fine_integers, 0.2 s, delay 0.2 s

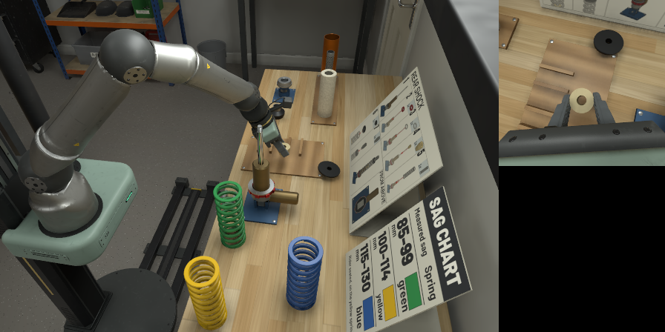R 566 328 65, 44 16 -88, 34 -94 -1, 36. Camera 667 -542 800, -17 72 -68, 98 19 -4
56569,32768,6526,-29210,-5146,-7216,3622

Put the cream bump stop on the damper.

55932,28733,16217,-30039,-2480,-7199,1990
